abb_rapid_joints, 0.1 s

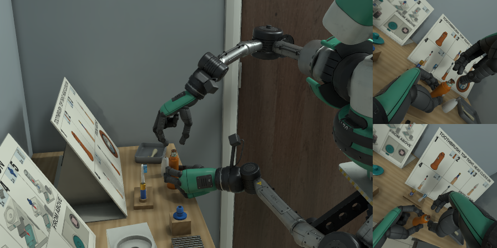R joints 115 65 -105 123 63 -67 63, 506 -196 141, 0 0 -100, 100 3 0, 28, tips 15 26 124, 24 70 125, 6 70 125, -10 40 65, -21 39 59. L joints 36 7 -70 94 -43 -52 156, 507 -190 54, 50 -84 -21, -86 -52 0, 20, tips 16 -27 124, 24 -62 126, 8 -62 126, -10 -43 56, -22 -42 51. Torso joints 223. Base. Camera 536 848 562, -6 -94 -34, -100 6 -1
T_ROB_R: MoveAbsJ [115.2,64.7,-105.2,123.0,63.1,-66.9,63.4], vmax, fine, tool0;
T_ROB_R: g_MoveTo 28.5;
T_ROB_R: Set_thumb [15.2,26.2,123.7];
T_ROB_R: Set_index [23.6,69.7,124.7];
T_ROB_R: Set_middle [6.4,69.7,124.6];
T_ROB_R: Set_ring [-9.8,40.2,65.3];
T_ROB_R: Set_little [-21.1,38.7,59.0];
T_ROB_L: MoveAbsJ [36.1,6.8,-69.7,94.4,-43.3,-52.4,155.6], vmax, fine, tool0;
T_ROB_L: g_MoveTo 20.1;
T_ROB_L: Set_thumb [16.5,-26.7,124.3];
T_ROB_L: Set_index [23.8,-61.5,125.9];
T_ROB_L: Set_middle [7.7,-61.9,125.5];
T_ROB_L: Set_ring [-10.5,-43.0,55.7];
T_ROB_L: Set_little [-22.2,-42.1,50.7];
Set_torso [223.3];
Set_base [0.0,0.0,0.0];

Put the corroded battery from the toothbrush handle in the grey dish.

T_ROB_R: MoveAbsJ [115.1,64.7,-105.2,122.9,63.2,-66.8,63.3], vmax, fine, tool0;
T_ROB_R: g_MoveTo 31.8;
T_ROB_R: Set_thumb [15.2,23.2,124.0];
T_ROB_R: Set_index [23.7,69.4,125.3];
T_ROB_R: Set_middle [5.6,70.3,125.2];
T_ROB_R: Set_ring [-9.8,40.2,66.3];
T_ROB_R: Set_little [-21.4,38.8,60.0];
T_ROB_L: MoveAbsJ [36.0,6.8,-69.8,94.3,-43.4,-52.3,155.7], vmax, fine, tool0;
T_ROB_L: g_MoveTo 5.4;
T_ROB_L: Set_thumb [21.3,-68.3,105.3];
T_ROB_L: Set_index [19.4,-35.3,113.7];
T_ROB_L: Set_middle [5.5,-46.0,117.9];
T_ROB_L: Set_ring [-10.7,-43.3,55.6];
T_ROB_L: Set_little [-21.8,-42.1,50.6];
Set_base [-0.1,-0.1,0.0];
